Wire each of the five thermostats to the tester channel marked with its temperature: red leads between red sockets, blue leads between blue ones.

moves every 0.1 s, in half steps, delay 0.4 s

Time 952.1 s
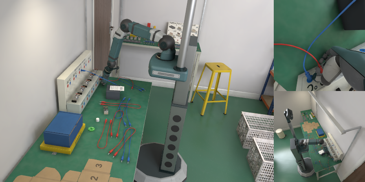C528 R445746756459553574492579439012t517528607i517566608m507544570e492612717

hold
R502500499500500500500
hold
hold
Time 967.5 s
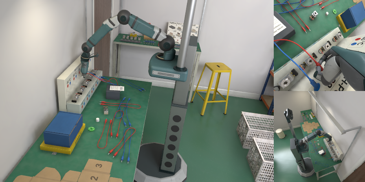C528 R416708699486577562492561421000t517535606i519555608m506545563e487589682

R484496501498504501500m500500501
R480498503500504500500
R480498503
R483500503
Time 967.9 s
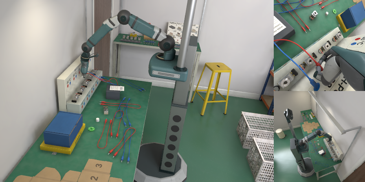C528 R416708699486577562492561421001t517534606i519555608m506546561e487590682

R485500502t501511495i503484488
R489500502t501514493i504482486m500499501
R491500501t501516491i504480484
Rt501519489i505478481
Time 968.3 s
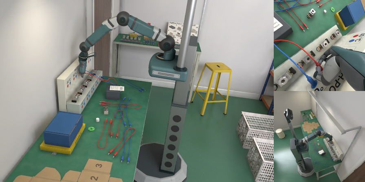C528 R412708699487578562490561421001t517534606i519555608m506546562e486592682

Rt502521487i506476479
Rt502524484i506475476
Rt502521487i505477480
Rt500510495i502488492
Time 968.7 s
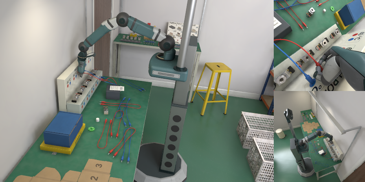C528 R410708699487578562490561421001t518534606i519555608m506545563e485594682

Rt500499500i499500500
Rt500497500i500502500
Rt500495502i499505500
Rt499493501i499508499m500499504
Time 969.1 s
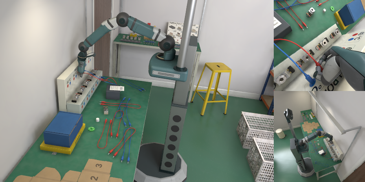C528 R410708699487578562490561421001t518534606i519555608m506545563e485594682

Rt499495500i498508499m500500506
Rt500501499i499504500m500500506
Ri500501500m500500506
R513502502499500503500i500499500m500499505
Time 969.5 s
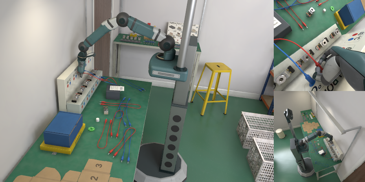C528 R410708699487578562490561421006t518530607i519558608m506545563e485594682

R529504501501500506500m500500502
R532504502m500500502
Rm500500502
R503502501500500500500m500500502
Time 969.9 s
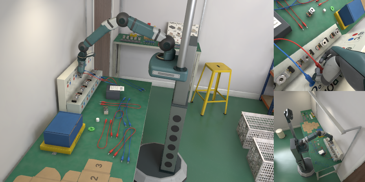C528 R410708699487578562490561421010t518529607i518564608m506544570e485594682

hold
R500500500t500502500i500497500m500500501
Rt500505500i501495500
R500498500i501495500
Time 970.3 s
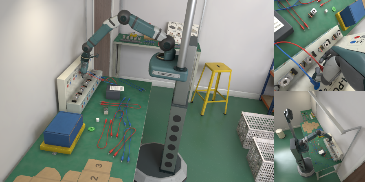C528 R415708700485577562488561421008t518530607i518564608m506543573e487590683

Ri501495500
Ri500495500
Rt500501500i500495500
Rt500496500i501495500
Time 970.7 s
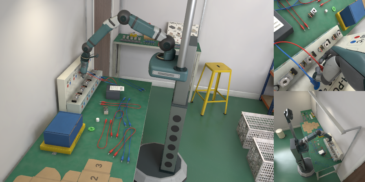C528 R415708700485577562488561421004t518533607i518561608m506543574e487590683

Rt500499499i500498499
R493500500t501507496i502493495m500500498
R483498503t502515492i503488491m500500497
R475498506t502517490i503485490m500500497
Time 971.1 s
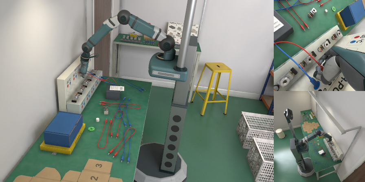C528 R415708700485577562488561421000t518536607i519555608m506543574e487590683

R472498508m500500497
R471496506t501515492m500500497
Rm500500497
R479494504m500500497
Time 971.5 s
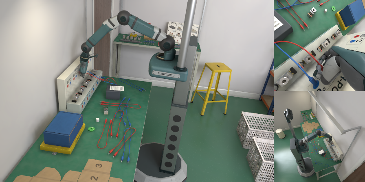C528 R414708700485577562489561421000t519537604i519552606m506543572e487591683

Rm500500497
R482494502
R488494500m500500497
R494496499
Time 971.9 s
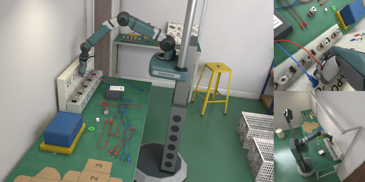C528 R412709700485577562489561421000t519538604i520551605m506543569e486593683

R498496497
R501496497m500501498
hold
hold
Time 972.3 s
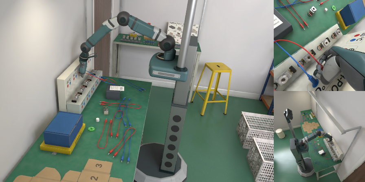C528 R412709700484577562489561422000t519538604i520551606m506544565e486592683

Ri503487492
Rt500507497i501495496m500500502
Rt499497501i499507500m500499505
Rt498490503i498514502m500499507
Rt498488503i498515501
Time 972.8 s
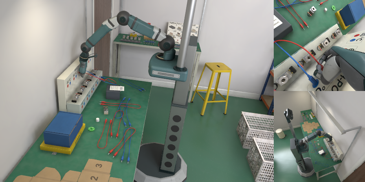C528 R413709700484577562488561422000t519538605i520552606m506545563e486591683

Rt499488502
Rt500496499i500504500m500500505
hold
R502500499t500502499i500499500
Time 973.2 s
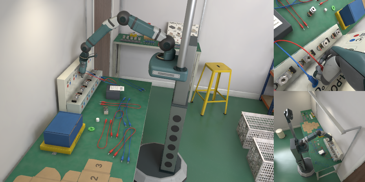C528 R412708700484577562488561422004t518533607i518561607m506543569e486591683

R504500500
R506500499
hold
R503500501
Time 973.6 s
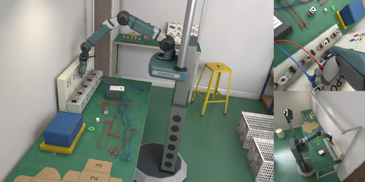C528 R412708700484577562488561421014t517526607i518567608m506543574e486591683

hold
hold
R508488490500498500500t500498500i500502500
R514474482500496500500
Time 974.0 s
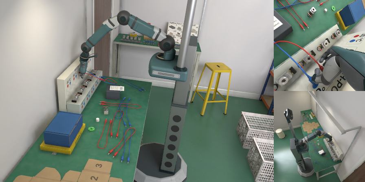C528 R413708700484577562488561422013t517527607i517567607m506543574e487591683

R521458480
R524448485
R532436483498502501500
R540432473497506502500
R549460439496510505500
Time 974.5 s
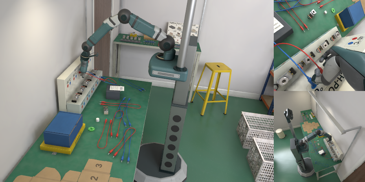C528 R415705698483577562490561421015t517526607i517568607m506543574e488588682

R555496407494514509500
R559522386491516508500
R558530382489518509500
R557532380486520511500
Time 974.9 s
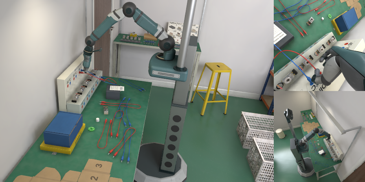C528 R422692693483577561487560421016t517525607i517569607m506543574e495576679

R557532380484522512500
R556530378480522510500
R556532378479524508500
R557532380476526508500
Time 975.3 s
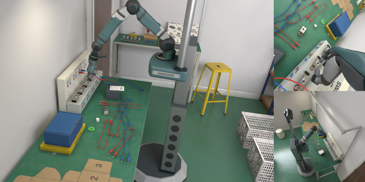C528 R434697670485580558474553419016t517525607i517569607m506543574e500569670

R559532379474526507500
R559532379471526506500
R559532379470526505500
R559532379466526502500
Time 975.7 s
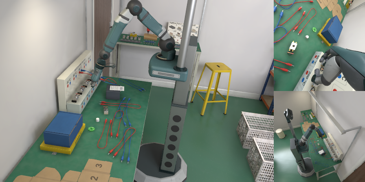C528 R445703646488586549457540419016t517525607i517569607m506543574e503569659

R559532379465526500500
R557532380465526496500
R558532382464526494500
R558532382463524493500
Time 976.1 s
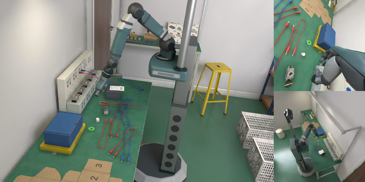C528 R457710622492594532441522422016t517525607i517569607m506543574e505571646

R558534382461522491500
R558534382462522488500
R559534383463520485500
R558534382463518483500
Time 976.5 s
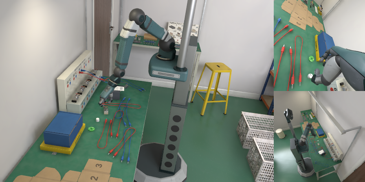C528 R468717598499600509427505431016t517525607i517569607m506543574e507577633

R558534382465516482500
R557536383467514481500
R558536384470512481500
R558536384471510480500
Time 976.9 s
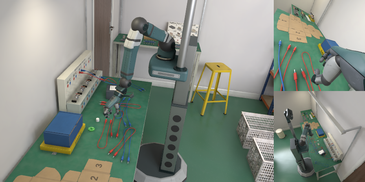C528 R480723573507598483418496443016t517525607i517569607m506543574e512587619

R554536386474508481500
R548538400480506482500
R539544419483506484500
R523552450
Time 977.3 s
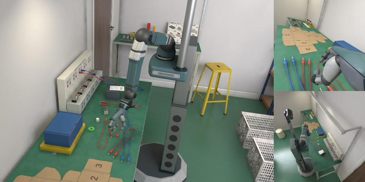C528 R492730549517590461412496452016t517525607i517569607m506543574e518599607

R509556480
R499538498498500501500
hold
hold
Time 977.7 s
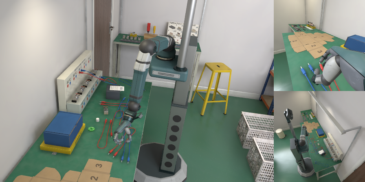C528 R501738529526582448410500456016t517525607i517569607m506543574e525612599

hold
hold
R497514483
R496530467500498500500
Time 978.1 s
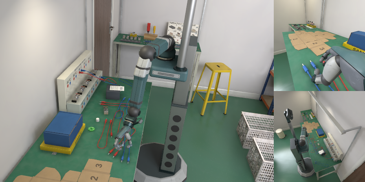C528 R502745528526581447410500456016t517525607i517569607m506543574e526621597

R495538458
R495538461500498500500
R495536473
R497532488
R498520497
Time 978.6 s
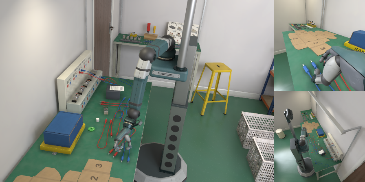C528 R501747525526581447410500456016t517525607i517569607m506543574e526625597

hold
hold
Rt499500500
hold
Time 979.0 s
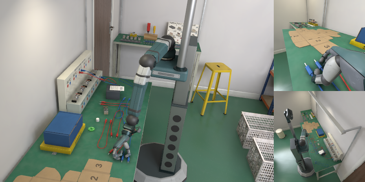C528 R501755519527581448411500455016t517525607i517569607m506543574e527635597

hold
Ri499499501
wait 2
Rt500505500i500495500
Ri501495500
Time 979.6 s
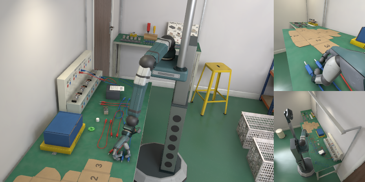C528 R501755519527581448411500455016t517525606i517569607m506543574e527636597

Ri501495500
Rt500499500i501495500
Ri500495500
Ri500495500
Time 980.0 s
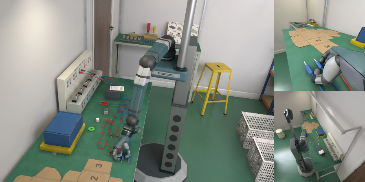C528 R501755519527581448411500455015t517525606i517566608m506543574e527636597

Ri500495500
Ri501495500
Ri501495500
Ri501495500
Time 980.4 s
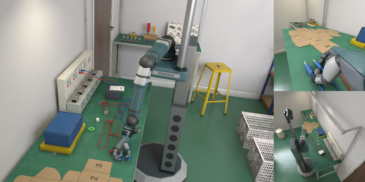C528 R501755519527581448411500455012t517525606i518560608m506543574e527636597

Ri501495500
Ri501495499
Rt500502500i500498499
Rt501509498i501493495m500500498
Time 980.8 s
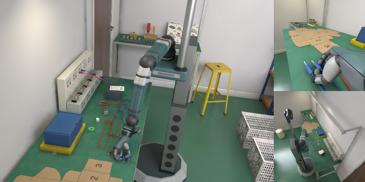C528 R501755519527581448411501455009t517525606i519555608m506543574e527636597

Rt501515495i502488491m500500497
Rt501516494i503486490
R494500501t501515493i503484489m500500497
R497496502t501515492m500500497
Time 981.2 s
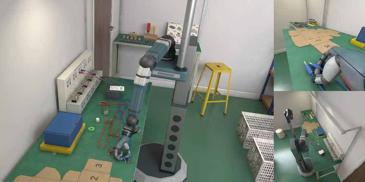C528 R501755519527581448411501455006t517526606i520551608m506543574e528636597

R498488501t501515491i504482487m500500497
R498478501m500500497
R500470500t500511493i503484489m500500497
R500468500t500507495i503488492m500500497
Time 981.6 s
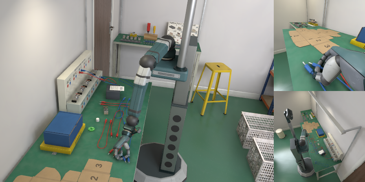C528 R501755519527581448411500455002t519532607i519553609m507544571e528635597

R500476500m500500497
R500488500m500500497
Rt500506496
hold
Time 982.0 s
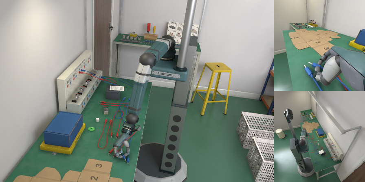C528 R500751519527581448411500455001t519532607i519553610m507544567e527631597

Rm500501499
hold
R501494502t500508494i503486491
R500478500t500512492i504483488
R501458502
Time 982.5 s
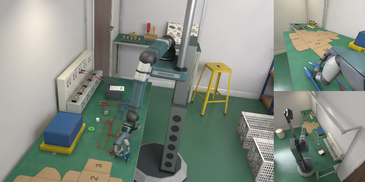C528 R500748519527581448411500455001t519532608i519553610m507544563e527628597

R500440507501502497500
R497428518500506496500
R493416535500510493500
R492408552499512491500t501515490i505480485
R492398564499514491500t501518488i505478483
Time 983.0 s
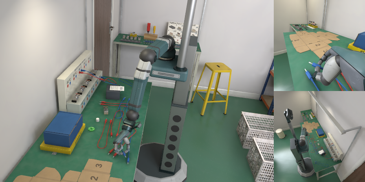C528 R500744519527581448411500455002t518532607i519553610m507545563e527624597

R493392568500516488500t502521486i506476480
R491388569500518488500t502523484i506474478
R489390570499518487500t503525482i507473475
R491390569499520487500t503526480i508472473
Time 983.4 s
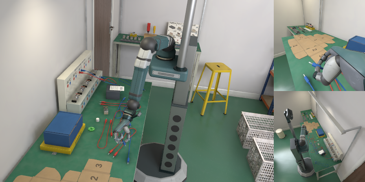C528 R499728526527580446408504460002t518533607i519553610m507545563e526606600

R492390571499520487500
R491390569499520487500
R489388570499522487500
R491390569499522487500
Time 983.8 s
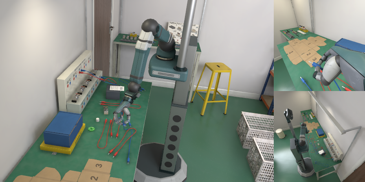C528 R497705539526577441405511472001t519533608i519553610m507545563e527583610

R492390571499522487500
R492390571499522487500
R489388570499524487500
R490386567497524488500
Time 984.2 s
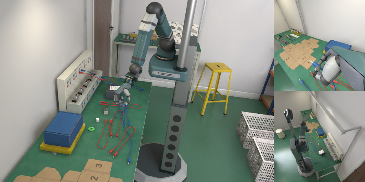C528 R495683553524573437403519486000t519534608i519553610m507545563e533562627

R491384562497522488500
R492380552498520489500
R492376540498518489500
R494372528499514491500
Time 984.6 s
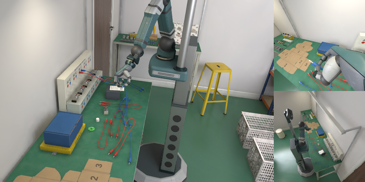C528 R493660568520570432404528501000t519534608i519553610m507545563e544547648

R496370517499512491500
R499376506499508494500
R500388500500504496500
R499408498
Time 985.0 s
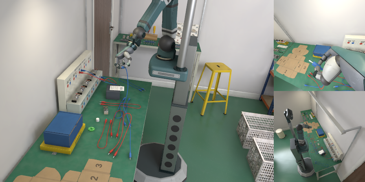C528 R492636578515567427408535514000t519534608i519553610m507545563e559541669

R499430498t501522484i506474477m500501499
R500462500t501518487i506477481m500501498
Rt500514490i505480485
Rt500511492i504482487
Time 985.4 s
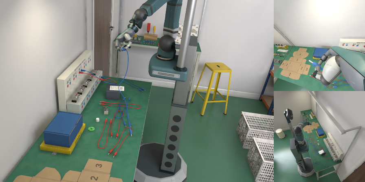C528 R491611581514566426410540519000t519534608i519553610m507545563e568541679

hold
hold
Ri504483487m500500501
hold
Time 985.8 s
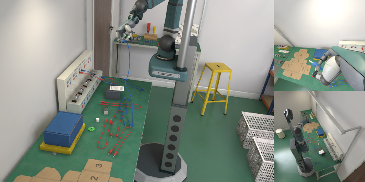C528 R491602581514566426410540519001t519534608i519553610m507546561e570542681

hold
hold
hold
hold
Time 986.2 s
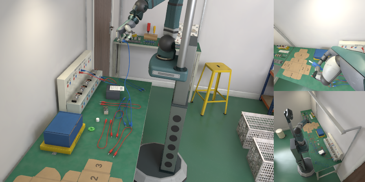C528 R491602581514566426410540519001t519533608i519553610m507546561e570542681

hold
hold
hold
hold
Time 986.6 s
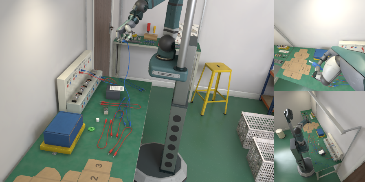C528 R491602581514566426410540519001t519533608i519553610m507546562e570542681

hold
hold
hold
hold
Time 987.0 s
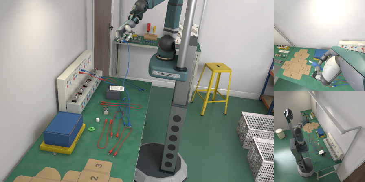C528 R491602581514566426410540519001t519533608i519553610m507546562e570542681

hold
hold
hold
hold
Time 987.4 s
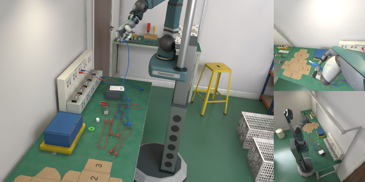C528 R491602581514566426410540519001t519533608i519553610m507546562e570542681

hold
hold
hold
hold
